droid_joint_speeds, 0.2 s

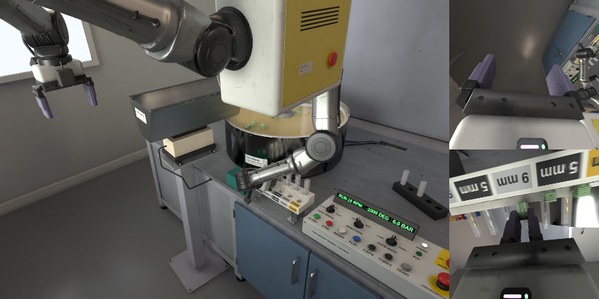R joints -19 -10 -20 74 -71 -98 129, 177 -196 142, -5 -90 -44, 100 -5 0, 16. L joints 10 117 -19 132 106 -67 32, 313 438 634, 0 0 -100, 0 -100 0, 94. Torso joints 605. Base. Camera -438 622 858, 65 -59 -48, -69 -72 -6

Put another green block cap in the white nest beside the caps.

[0.00, 0.00, 0.00, -0.02, 0.00, 0.01, 0.01, 0.89, 0.00, 0.00, 0.00, 0.00, 0.00, 0.00, 0.00, 0.00, 0.000, 0.000, 0.000, 0.00]
